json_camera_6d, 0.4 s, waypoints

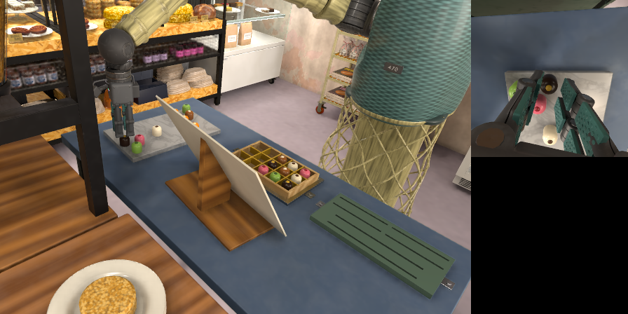R -321 -84 1021, -9 84 54, -42 -52 74, 28. Camera 586, 10 -84 -54
{"arm": {"position": [-0.321, -0.084, 1.021], "rotation": [-0.904, 0.156, -0.398, -0.418, -0.521, 0.744], "gripper": 0.028}}

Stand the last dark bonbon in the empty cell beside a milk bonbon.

{"arm": {"position": [-0.323, -0.067, 1.032], "rotation": [-0.904, 0.153, -0.400, -0.418, -0.522, 0.744], "gripper": 0.033}}
